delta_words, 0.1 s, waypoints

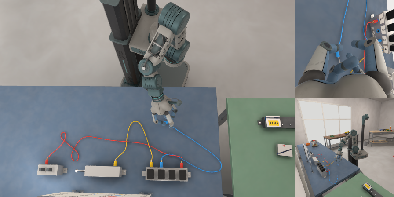R 39 1217 265, 27 82 -50, -87 -1 -49, 21, tips 0 -20 158, 39 0 158, 0 20 158, 24 0 99. Base. Camera 1292, -5 95 30, 100 5 0

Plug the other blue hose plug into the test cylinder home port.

R right 7 down 1 away 2 tipnear 1 cw 14 open 1t500499500i500500500m500500499r500500501 B500500500
